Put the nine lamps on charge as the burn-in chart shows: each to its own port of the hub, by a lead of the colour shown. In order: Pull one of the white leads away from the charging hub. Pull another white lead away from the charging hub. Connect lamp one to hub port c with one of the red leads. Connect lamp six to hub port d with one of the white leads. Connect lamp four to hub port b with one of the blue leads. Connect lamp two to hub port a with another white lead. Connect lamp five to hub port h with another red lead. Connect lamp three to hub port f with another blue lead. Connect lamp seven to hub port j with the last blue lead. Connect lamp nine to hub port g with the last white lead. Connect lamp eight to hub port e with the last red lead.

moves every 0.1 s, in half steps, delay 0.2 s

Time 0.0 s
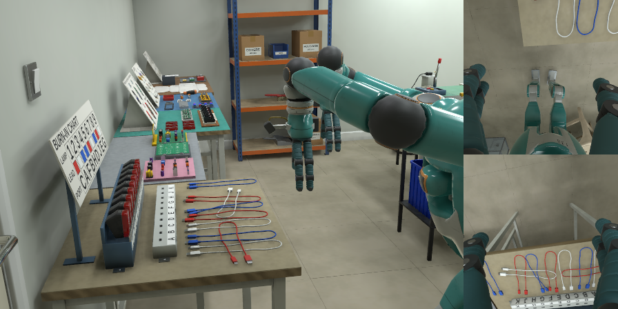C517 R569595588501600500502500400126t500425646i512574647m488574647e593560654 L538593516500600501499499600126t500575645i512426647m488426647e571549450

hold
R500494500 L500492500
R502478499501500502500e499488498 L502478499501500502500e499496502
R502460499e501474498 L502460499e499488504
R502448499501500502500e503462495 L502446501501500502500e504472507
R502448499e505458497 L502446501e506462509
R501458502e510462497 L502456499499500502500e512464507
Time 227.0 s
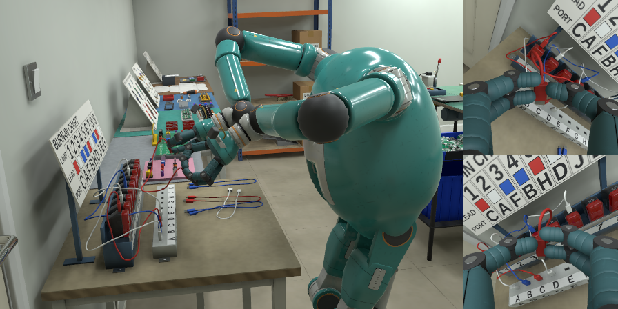C517 R452593574406532486499538593004t500488629i512507631m488511631e499524640 L468594526413547485461453579007t500514629i512492631m488487631e542550466

R438516492537496541500 L481520506446516526500
R444516493523500525500e494552483 L481518506453512522500
R450520496511500511500e490550501 L486514502464508518500
R454526498e494540503 L490510503474504513500
R458528495e495542505 L494504501485502508500
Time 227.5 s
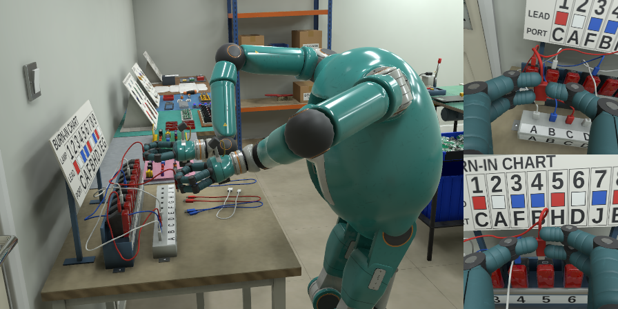C517 R435597572401499485485498599004t500488629i512507631m488511631e499536625 L462599527403517483482494598007t500514629i512492631m488487631e537558470

R462532495500500500500e495548511
R470530498e495542505
R480520500e500526500
R490510499
hold
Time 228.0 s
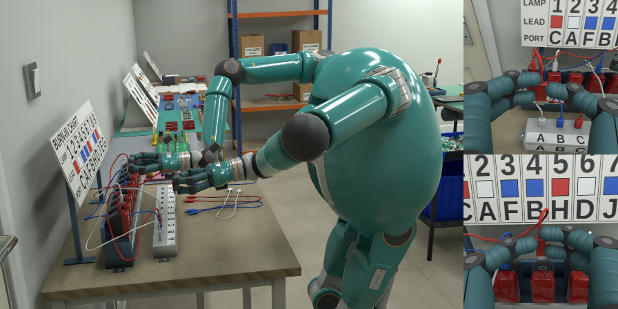C517 R424604571401498485485497599004t500488629i512507631m488511631e497548627 L461600527402511483484502599007t500514629i512492631m488487631e535560472

hold
hold
hold
R500506502
R498512502500500502500
R498516502
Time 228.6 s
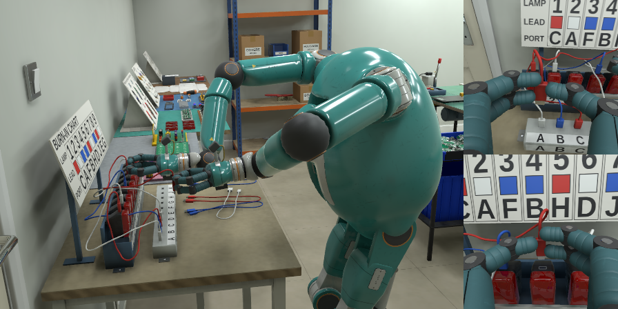C517 R424605570401499484484497599004t500488629i512507631m488511631e497549626 L461600527402511483484502599007t500514629i512492631m488487631e535560472

R500516502500500502500
R500512500
R500512500
R500508500
R500506500e497512508
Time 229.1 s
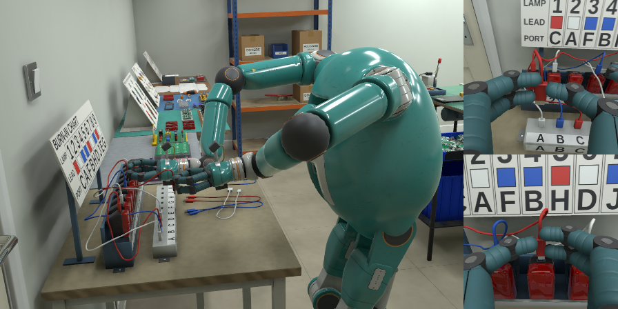C517 R423609571401497484484497599004t500488629i512507631m488511631e498553626 L461600527402511483484502599007t500514629i512492631m488487631e535560472

R500504500
hold
hold
R500504500500498500500
R500506500500494500500
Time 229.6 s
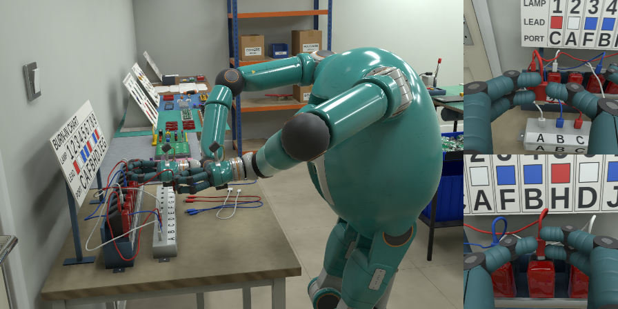C517 R423610571401497484484497599004t500488629i512507631m488511631e497555627 L461600527402511483484502599007t500514629i512492631m488487631e535560472

R500508500
R502510500500502502500
R502512500500508500500
R500514500500510496500
R500516500
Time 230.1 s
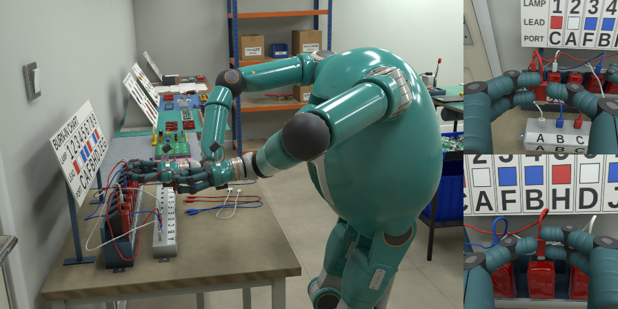C517 R423610571402495483483498598004t500488629i512507631m488511631e497556627 L461600528402511483484502599007t500514629i512492631m488487631e535560472

R500518500503496494500
R500520500503492494500
R502522502500490498500
R502522500
R502520500500502498500
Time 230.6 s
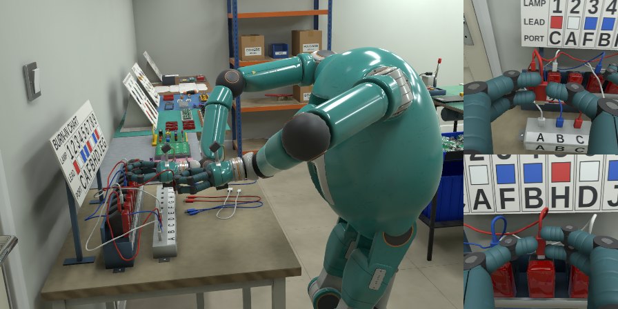C517 R423610571401497484484497599004t500488629i512508632m488511631e498556627 L461600528402511483484502599007t500514629i512492631m488487631e535560472

R502520500502506498500
hold
R502520500500500496500
hold
hold
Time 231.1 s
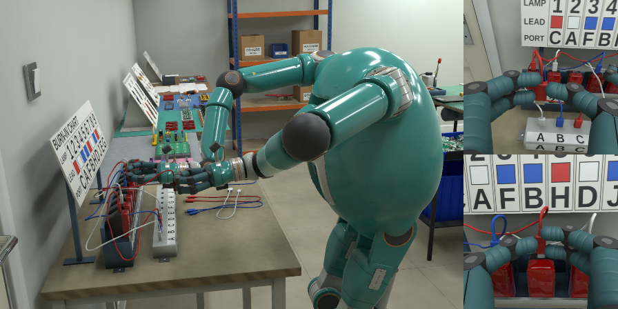C517 R423610571401495484485497599004t500488629i512508632m488511631e498557626 L461600527402511483484502599007t500514629i512492631m488487631e535560472

R500520500500496496500
R500520500500490498500
Re498518516
R502522500502504502500
R502522500502512500500
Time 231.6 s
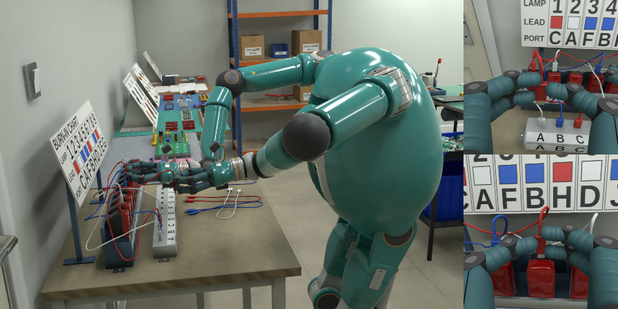C517 R423610571402496481481498598004t500488629i512508632m488511631e497556628 L461600528402511483484502599007t500514629i512492631m488487631e535560472

R500516500500514496500 L498502500
R500512500499508492500
R500512502501496492500
R500512502501488494500
R500512502500486500500
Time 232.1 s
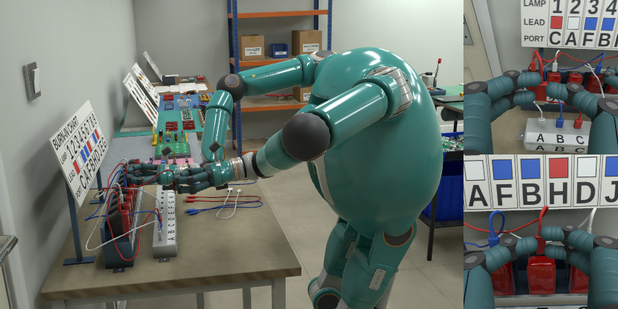C517 R423612571401497487488497599004t500488629i512508632m488511631e498560627 L461600528402511483484502599007t500514629i512492631m488487631e535560472

R502514502500492504500
R502514500497504506500
R502514500498508502500
R500514500500504496500
R500514500501502494500
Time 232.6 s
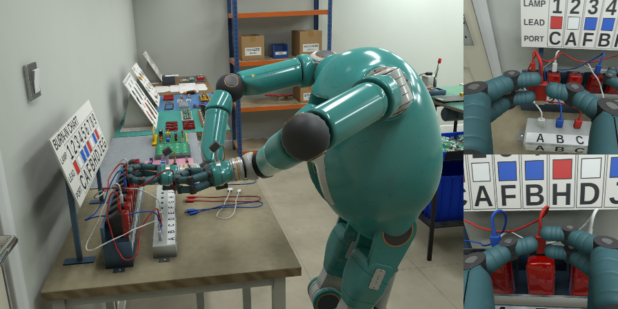C517 R423612571402494483483497599004t500488629i512508632m488511631e498559628 L461600528402511483484502599007t500514629i512492631m488487631e535560472

hold
hold
R500508500t500510494i500490494m500490495
R500502500t500504498i500496498m500496498
R500500500t500499500i500501500m500501500
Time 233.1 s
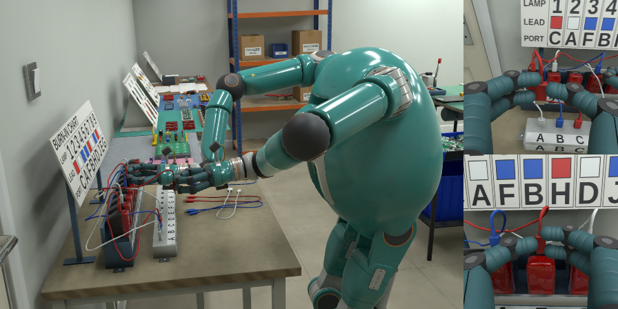C517 R423612571401496484484497599004t500488629i512508632m488511631e498559628 L461600528402511483484502599007t500514629i512492631m488487631e535560472

Rt500498500i500502500m500502500
R502500500t500496500i500504500m500504500
R506500501t500495500i500505500m500505500
R516496504t500495500i500509499m500507500
R526494505t500497500i500507499m500504500
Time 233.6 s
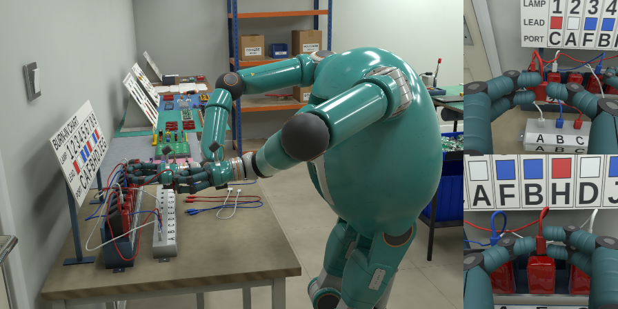C517 R424611570401497484484497599010t500485629i512510632m488514631e497558628 L461600528402511483484502599007t500514629i512492631m488487631e535560472

R535492506i500504499m500501500 L500502500
R541488509 L500502502
R544482522497500496500 L499504508
R546478536493500491500 L496506518
R546472552489500489500 L494508530
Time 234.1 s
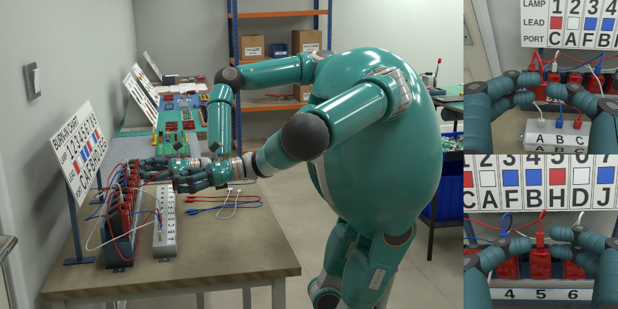C517 R433608573401498484484497599019t500481629i512517631m488518631e497554631 L461600528402511483484502599007t500514629i512492631m488487631e535560472

R546468566486500484500 L493508539
R543468576480500479500 L490510549e467514540
R540472580479502477500 L489512555
R536476581475504473500 L488514565
R530480580467506470500 L485516569500500498500
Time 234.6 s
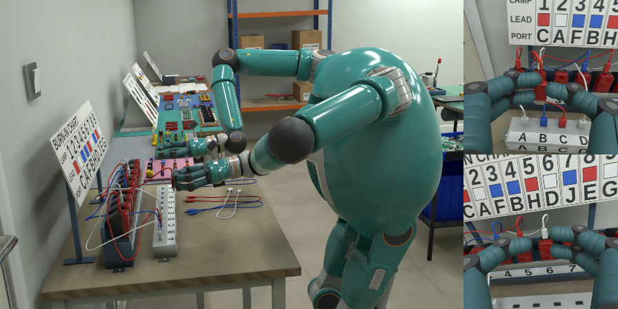C517 R445600590402510484485513598019t500481629i512517631m488518631e495541648 L459601538402511484484502599007t500514629i512492631m488487631e529564479

R523480588454512462500 L485516575
R520482595443520455500 L484518579
R518482599432528447500 L484518579
R516484601425538442500 L484520579
R516482601425548442500 L482520578
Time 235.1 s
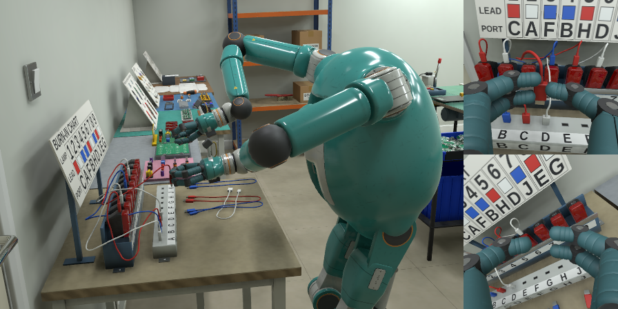C517 R452595611407535485504549587019t500481629i512517631m488518631e503530680 L455605556402511483484502599007t500514629i512492631m488487631e520571497

R514484596427556442500 L483520574
R516488585432560445500 L483520570
R517490575440562448500 L484522566
R522492565450562451500 L484522561
R525492558457562454500 L485522553
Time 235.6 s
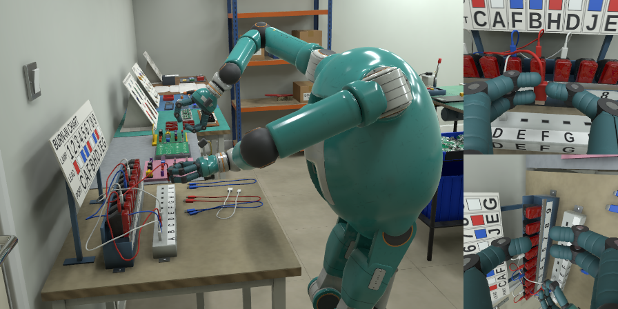C517 R458591639432573488571569515019t500481629i512517631m488518631e527523708 L450611579402511483483502599007t500514629i512492631m488487631e515578517

R528494552463564457500 L486522545
R530496548467568458500 L485524538
R533498546471568458500e515492506 L483528536502500500500
R531498542477566461500e512490503 L482532534502498500500
R528498536482562466500 L480534530500496500500
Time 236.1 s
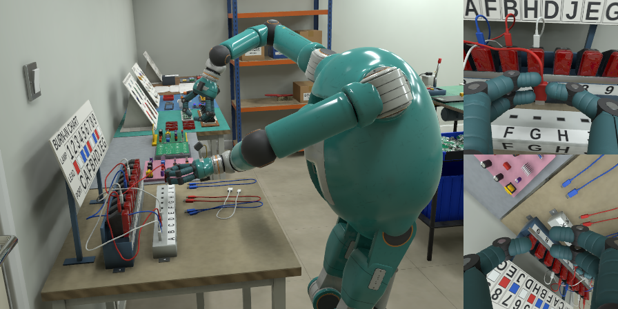C517 R465590653457590490580533451019t500481629i512517631m488518631e538522715 L446617591402512483483502599007t500514629i512492631m488487631e516582533

R524498531488556470500 L481534526
R521498525493544477500 L483526520500498498500
R516500514496532483500 L488520515500498498500
R507500507497518492500 L493512507
hold
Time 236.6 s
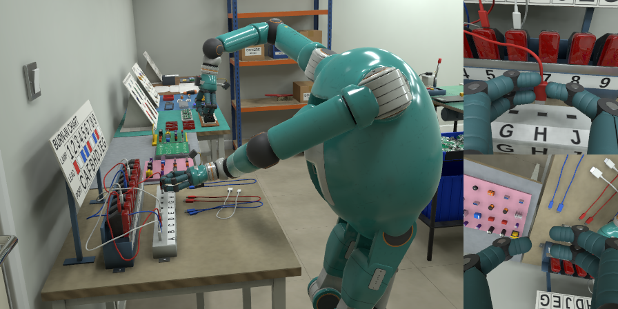C517 R474589663482598493543501410019t500481629i512517631m488518631e540521716 L440626599403512480480502598007t500514629i512492631m488487631e519588546

L500500500500500500500
hold
hold
L502506500
L502512498500502500500
L502516500500504500500
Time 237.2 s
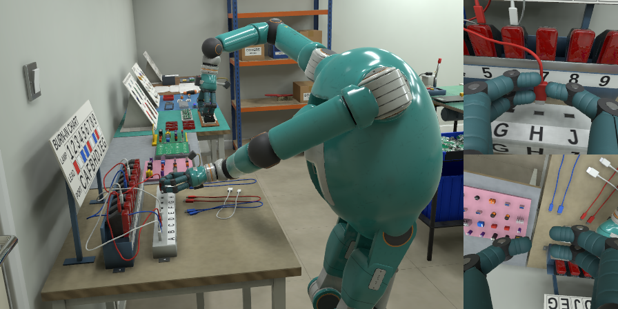C517 R474589664484598493539500408019t500481629i512517631m488518631e540521716 L440627600403512480480502598007t500514629i512492631m488487631e520588548

L502516500
L502512500
L500510500
L500508500
L500506500
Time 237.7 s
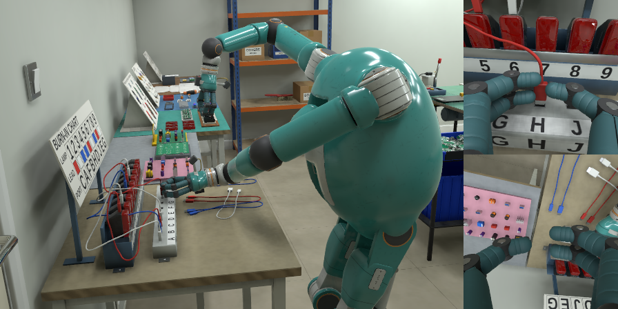C517 R474589664484598493539500408019t500481629i512517631m488518631e540521716 L441631600402512481481501598007t500514629i512492631m488487631e521590548

hold
L500504500
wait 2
L500502500500502498500
R500500500 L500504500500504498500
L498506500500506500500
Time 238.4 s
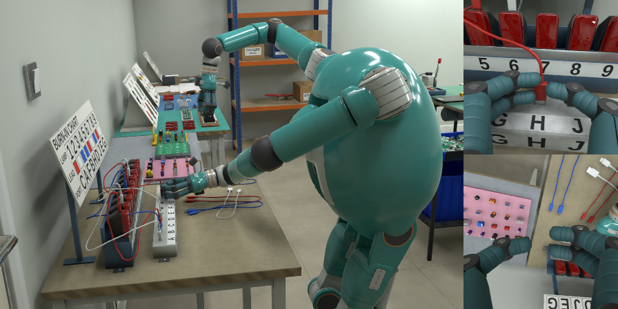C517 R474589664484598493539500408019t500481629i512517631m488518631e540521716 L440632600402512481481502598007t500514629i512492631m488487631e522591549

L500508500500502502500
L502510500500494502500
L500512500500490500500
L500512500500492496500
L500514500503498494500
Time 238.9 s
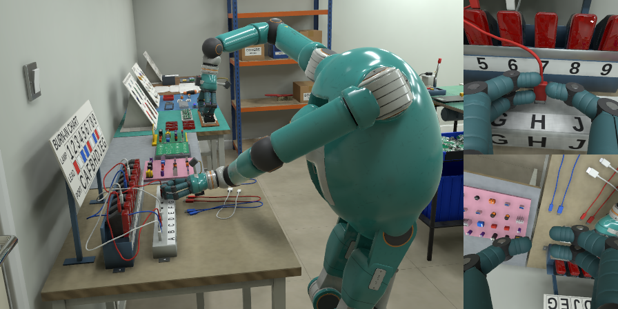C517 R474589664484598493539500408019t500481629i512517631m488518631e540521716 L440632600402511483483502599007t500514629i512492631m488487631e522591549

L500516498503506494500
L500518498500510498500
L500516498500508502500
L500514500500502500500
L500514500500496498500
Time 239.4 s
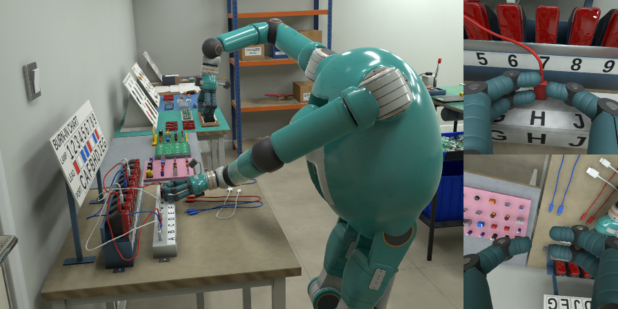C517 R474589664484598493539500408019t500481629i512517631m488518631e540521716 L440634600402513483483501599007t500514629i512492631m488487631e522592548

L500514500500496498500
hold
hold
L500508500t500488492i500510493m500511494
L500502500t500495496i500502497m500505497
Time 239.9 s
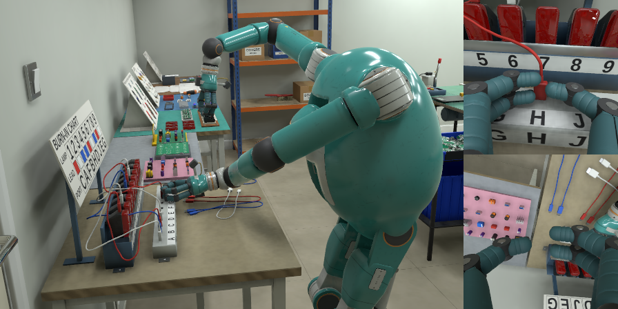C517 R474589664484598493539500408019t500481629i512517631m488518631e540521716 L441634600402512482482501598007t500514629i512492631m488487631e523592549

L502500500t500504500i500492499m500497499
L504500500t500507501i500489500m500494500
L506498501t500508502i500488501m500494500
L510496501t500504500i500493500
L522494503t500501500i500498500
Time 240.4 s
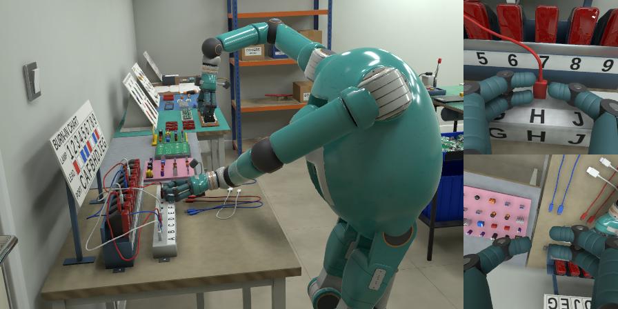C517 R474589664484598493539500408019t500481629i512517631m488518631e540521716 L441634600402513482482501598014t500516629i512487630m488485630e522592548

L536492504
L542484503500498500500
L543476497502498498500
L547462480509498495500
L551450462515498494500
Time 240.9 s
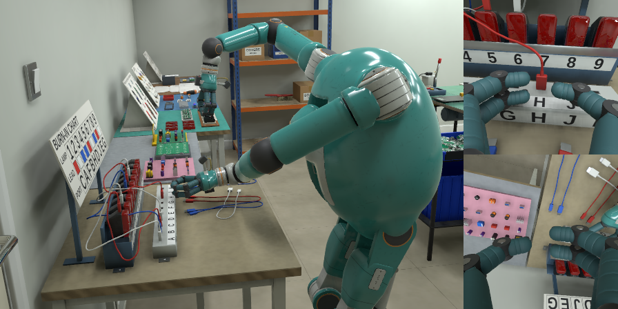C517 R474589664484598493539500408019t500481629i512517631m488518631e540521716 L449630601403513482482501598023t500520630i512481631m488480631e521591546

L549440448521496491500
L544440439526494487500
L534446434530492488500
L523456432534488486500
L513464429547482482500
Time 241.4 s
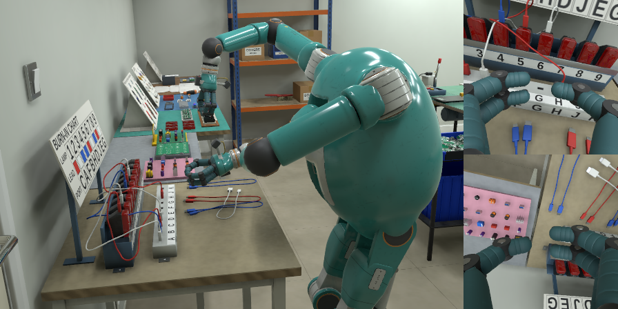C517 R474589664484598493539500408019t500481629i512517631m488518631e540521716 L463616588405525483478484596023t500520630i512481631m488480631e517587527

L507470426559476479500
L506474422571466477500
R500502498 L506474420580456474500
R501506494 L506476420584444472500e545544461
R500510484 L506478422584434472500e540548483
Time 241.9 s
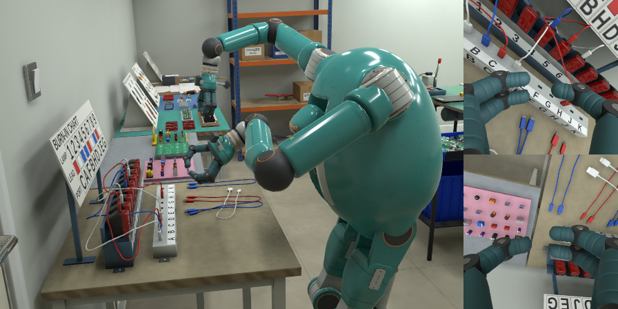C517 R474589664484598493539500408019t500481629i512517631m488518631e540521716 L466607568416553484452444568023t500520630i512481631m488480631e523588505

R498520468502500498500 L503484428578428473500e528542503
R496530451502500496500 L502490436570424472500e510514499
R494540433500498496500 L498494447562424473500e492476481
R494546419500498496500 L497494455553422476500e486454466
R495556409503498494500 L501500462549416478500e486450466
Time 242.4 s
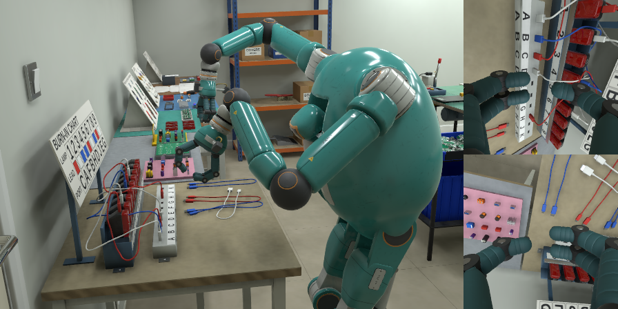C517 R474593657485599494539500408019t500481629i512517631m488518631e535520712 L468604550441580489421440485023t500520630i512481631m488480631e531598500

R494558401503498494500 L498498466545412477500e486446466
R493562396503498494500 L498500469539414477500e488442468
R493564390502498496500 L499500474533416478500e490438467
R494566388500498496500 L499502478525424481500e494442471
R493566392501498494500 L499504480518436484500e497452477
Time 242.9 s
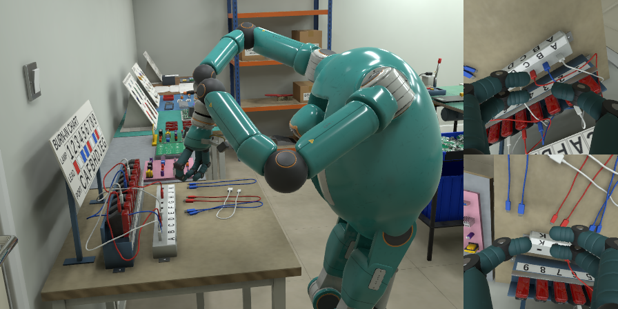C517 R473609632491599496541501409019t500481629i512517631m488518631e514523694 L469603539468595494456480412023t500520630i512481631m488480631e528584491

R493560396501498494500 L500500482514452488500e498464482
R494558401500498496500 L500502484509466491500e502472484
R495554411502498496500 L499504488507474495500e502476486
R496544421 L499500490504480497500e501474488
R498540435500498498500 L503504492502486496500e501482490
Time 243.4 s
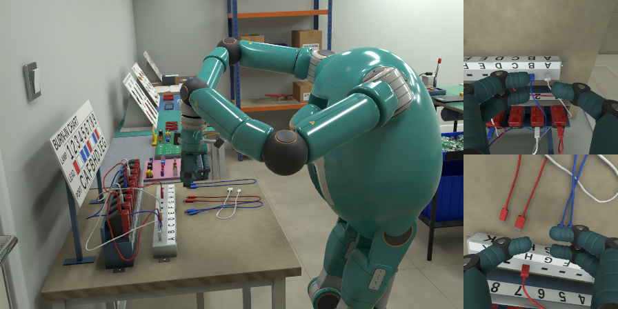C517 R471628600496600499543500409019t500481629i512517631m488518631e498534666 L469604534485599497510499401023t500520630i512481631m488480631e527572485

R496528451 L501500494502490496500e501486494
R499516474500500498500
hold
hold
L500502500
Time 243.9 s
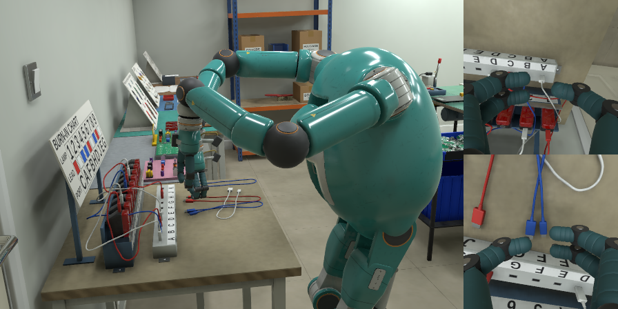C517 R470635587499600500543500410019t500481629i512517631m488518631e495542649 L469604532488599498520501402023t500520630i512481631m488480631e527567483

hold
hold
R511522495506500503500
R521544493509500505500
R523550493511500505500
R519544494509500505500
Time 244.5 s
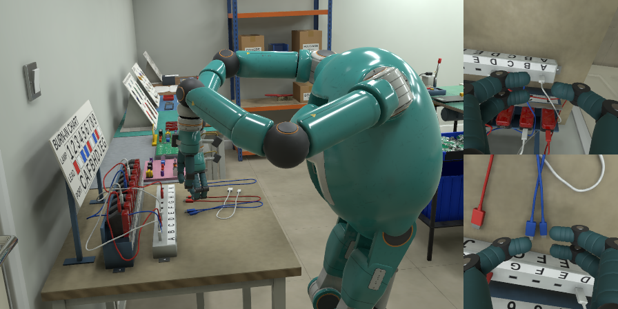C517 R471637587498600501543502410019t500481629i512517631m488518631e495543648 L469604532488599498520501402023t500520630i512481631m488480631e527567483

R512532498
R504522500e501506488
R500514500e501502492
R500508496e500504496
R505506493500498500500
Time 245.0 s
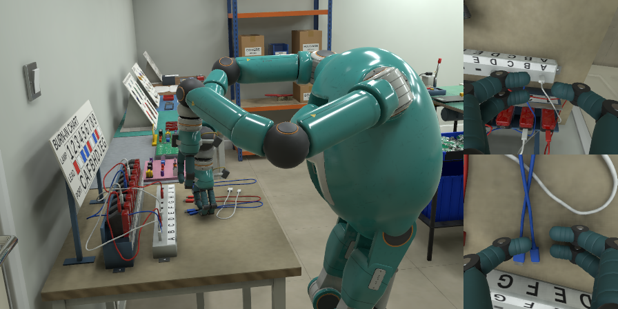C517 R475647586494600508543509410019t500481629i512517631m488518631e495548642 L469604532488599498520501402023t500520630i512481631m488480631e527567483

R506500487500496500500
R513500477500492500500
R518500470500488500500
R520500466500486500500
R518500466500488500500
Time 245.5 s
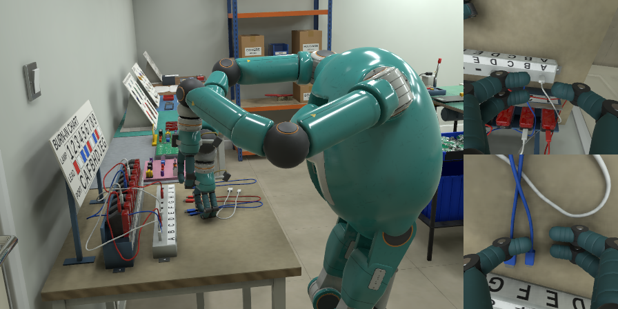C517 R476649583494600507545509411019t500481629i512517630m488518631e495549639 L469604532488599498520501402023t500520630i512481631m488480631e527567483

R513500473500492500500
R510498483500494500500
R505492493
R498484502
R487476504498508500500
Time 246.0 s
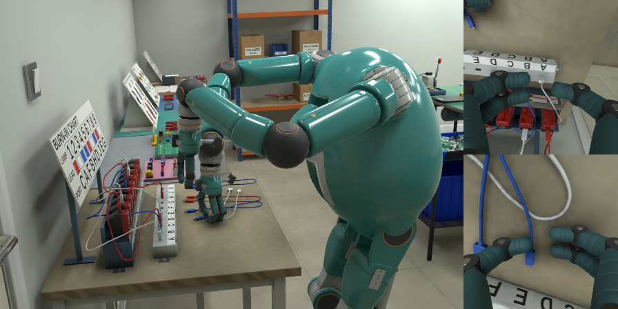C517 R481648575494600507555509417019t500481629i512517630m488518631e496550634 L469604532488599498520501402023t500520630i512481631m488480631e527567483

R481468504496516500500
R471462502492526497500
R466462502491532495500e498482520
R466466502491532495500e498486514
R472472499492526497500
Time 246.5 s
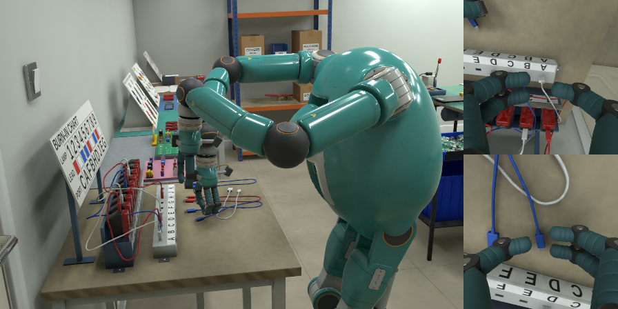C517 R478642575494600505548507412019t500481629i512517631m488518631e495546637 L469604532488599498520501402023t500520630i512481631m488480631e527567483

R484484500494514497500
hold
hold
hold
R510522499502478500500
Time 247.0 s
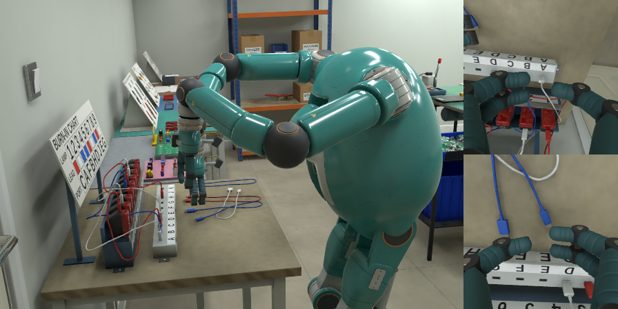C517 R471635575498600499528499404019t500481629i512517631m488518631e495544640 L469604532488599498520501402023t500520630i512481631m488480631e527567483

R520544499502458502500
R520552499502454502500
R516546498502462500500
R510536499500480500500
R502524500500494500500e501508494
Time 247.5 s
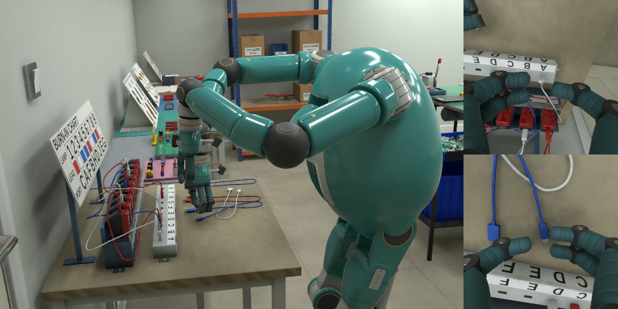C517 R475643575498600499550500413019t500481629i512517631m488518631e495549639 L469604532488599498520501402023t500520630i512481631m488480631e527567483

R500514502
R500508500
R500504500
R500502500
hold
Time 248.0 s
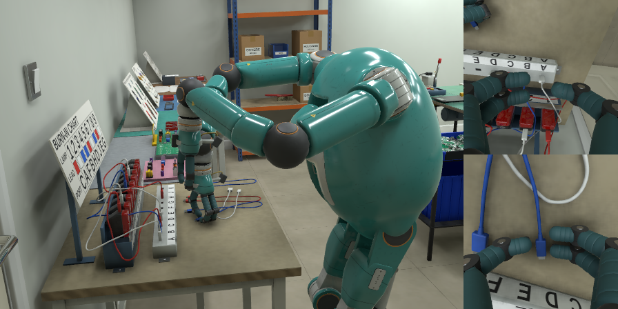C517 R476649575498600499558500418019t500481629i512517630m488518631e495552637 L469604532488599498520501402023t500520630i512481631m488480631e527567483

hold
R500504500t500506500i500496500m500495500
hold
Ri500496500m500495500
Rt500503500i500496501m500495500
Rt500498500i500496501m500499500 L500500500
Ri500496501m500501500
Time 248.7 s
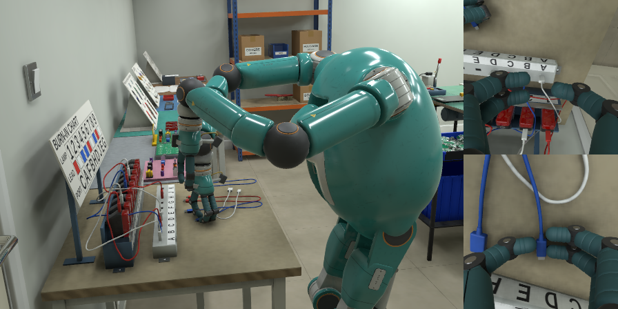C517 R476649575498600499558500418010t500487629i512513630m488513631e495553637 L469604532488599498520501402023t500520630i512481631m488480631e527567483

Ri500495500
hold
Ri500496500
Rt500502499i500499500m500498499
Rt500508497i500496498m500494498
